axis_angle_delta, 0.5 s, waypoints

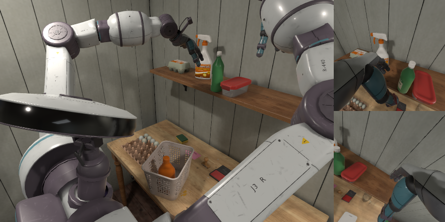R 763 -28 1632, 0 0 -100, 100 0 0, 119, tips 21 -14 152, 30 130 154, 6 130 155. L 776 341 1528, 32 -44 -84, -78 -62 2, 88, tips 21 -4 153, 30 -112 154, 6 -112 154. Camera -15 -409 1781, 54 71 -45, 79 -62 -3

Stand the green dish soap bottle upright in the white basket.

right position: 0.1 0.2 0.1
left position: 4.3 -1.9 0.5; rotation: 0.66 -0.18 0.73 2.1; gripper: 8.8; thumb: 0.0 0.0 0.0; index: 0.0 0.0 0.0; middle: 0.0 0.0 0.0
